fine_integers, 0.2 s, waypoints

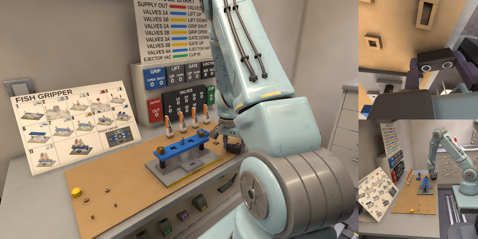R 387 -258 35, 0 0 -100, -92 -39 1, 54. Base. Camera -29 252 410, 76 -53 -37, -59 -80 -6
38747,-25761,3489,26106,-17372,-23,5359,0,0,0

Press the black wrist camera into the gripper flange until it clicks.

38752,-25760,3505,26100,-17377,-27,4417,0,-12,0
